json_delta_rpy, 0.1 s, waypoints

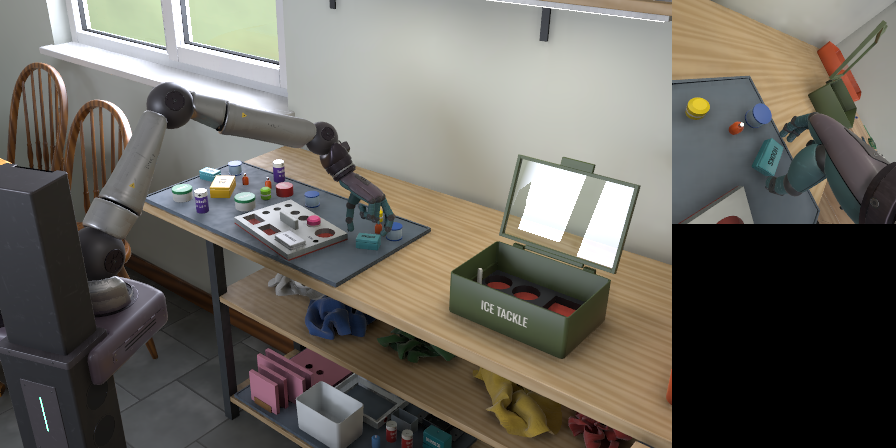R 505 -425 57, -18 -2 -98, 10 -99 0, 65, tips 15 7 125, 24 87 125, 7 87 126, -10 40 66, -22 39 59. Base. Camera -1032 -972 879, 83 34 -44, 37 -93 -2

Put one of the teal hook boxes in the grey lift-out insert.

{"arm": {"position": {"x": 0.0, "y": 0.0, "z": -10.0}, "rotation": {"roll": 0.0, "pitch": 0.0, "yaw": 0.1}, "grip": 0.67, "thumb": {"thumb_x": 0.1, "thumb_y": 0.0, "thumb_z": 0.0}, "index": {"index_x": -1.0, "index_y": -1.0, "index_z": 0.0}, "middle": {"middle_x": 0.0, "middle_y": -1.0, "middle_z": 0.0}, "ring": {"ring_x": -0.1, "ring_y": 0.2, "ring_z": -1.1}, "little": {"little_x": 0.2, "little_y": 0.0, "little_z": -0.3}}}
